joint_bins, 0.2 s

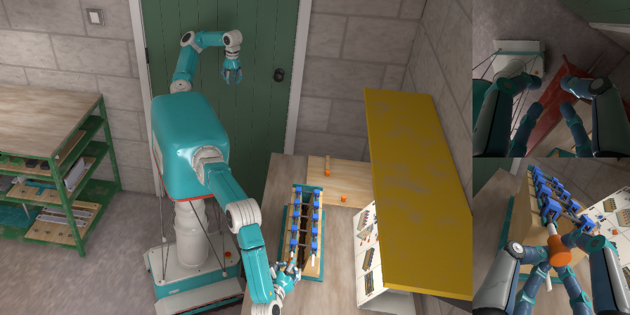R joints -3 108 -83 67 51 112 136, 193 -652 115, 71 69 -12, 65 -71 -27, 0, tips 0 -6 118, 23 0 123, 0 7 119, -2 0 117. L joints 100 88 -52 123 -53 108 112, 313 302 294, 0 0 -100, 70 71 0, 34, tips 0 23 123, 24 0 123, 0 -24 123, -24 0 124. Torso joints 333. Base. Camera -292 -1433 1287, 27 73 -62, 94 -33 1

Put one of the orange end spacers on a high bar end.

128 128 128 128 128 128 128 0 128 128 128 128 128 128 128 128 128 128 128 128 128 128 128 128 128 128 128 67 128 128 128 128 128 128 128 128 128 128 128 128 128 128 128 128
